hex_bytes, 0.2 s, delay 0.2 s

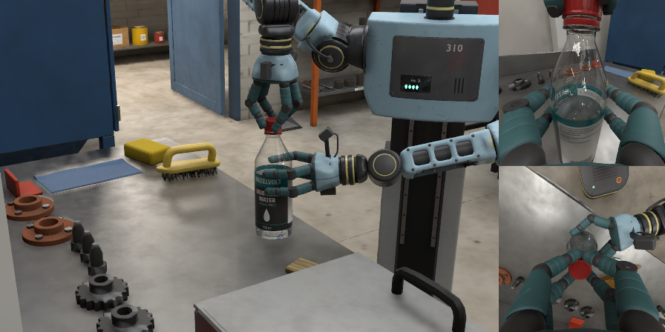R 48 374 1265, -1 100 -1, 90 0 -44, 0, tips 20 -7 130, 19 8 127, -19 11 135, -19 -17 131. L 47 487 1266, -98 11 15, 15 -1 99, 63, tips 19 36 130, 19 -43 131, -19 -45 131, -19 34 131. Camera 1497, 0 35 94, 100 0 0

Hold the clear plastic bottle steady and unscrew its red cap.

8038037FF800800800FFF7CC7C97ED800800800800813808800800800800800800800800800919800800800800800800800800800800800800
